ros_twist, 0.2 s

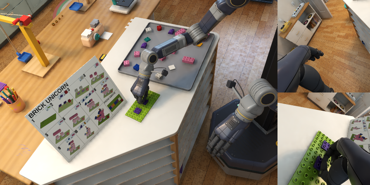R 602 -241 15, 4 3 -100, 89 46 5, 0, tips 18 40 105, 19 51 107, 6 43 65, -9 41 57, -21 41 52. L 517 231 235, 0 0 -100, -100 0 0, 96, tips 15 12 123, 21 -106 124, 4 -106 125, -13 -107 122, -28 -104 102. Base. Camera 909 553 1139, -22 -59 -78, -86 49 -14

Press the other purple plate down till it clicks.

right_twist: {linear: {x: -0.001, y: -0.001, z: 0.065}, angular: {x: 0.00, y: 0.00, z: 0.00}}
right_gripper: {position: 0.000}
right_thumb: {thumb_x: 0.000, thumb_y: 0.000, thumb_z: 0.000}
right_index: {index_x: 0.000, index_y: 0.000, index_z: 0.000}
right_middle: {middle_x: 0.000, middle_y: 0.005, middle_z: -0.007}
right_ring: {ring_x: -0.002, ring_y: 0.004, ring_z: -0.005}
right_little: {little_x: -0.001, little_y: 0.004, little_z: -0.005}
left_twist: {linear: {x: -0.002, y: 0.000, z: 0.001}, angular: {x: 0.00, y: 0.00, z: 0.00}}
left_gripper: {position: 0.096}
left_thumb: {thumb_x: 0.000, thumb_y: 0.000, thumb_z: 0.000}
left_index: {index_x: 0.000, index_y: 0.000, index_z: 0.000}
left_middle: {middle_x: 0.000, middle_y: 0.000, middle_z: 0.000}
left_ring: {ring_x: 0.000, ring_y: 0.000, ring_z: 0.000}
left_little: {little_x: 0.000, little_y: 0.000, little_z: 0.000}
cmd_vel: {linear: {x: 0.000, y: 0.000}, angular: {z: 0.00}}
